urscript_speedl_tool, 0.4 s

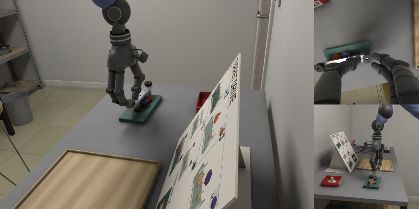R -119 376 745, 0 100 -1, -58 0 -81, 27, tips 0 -26 177, 15 24 178, -15 24 178. Base. Camera 1282, -4 48 88, 100 8 0

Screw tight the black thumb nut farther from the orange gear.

speedl(in_tool([-0.001, 0.005, 0.002, 0.01, 0.00, -1.89]), a=5)
rq_move(210)
set_thumb([0.000, 0.000, 0.000])
set_index([0.000, 0.000, 0.000])
set_middle([0.000, 0.000, 0.000])
set_base([0.000, 0.000, 0.000])
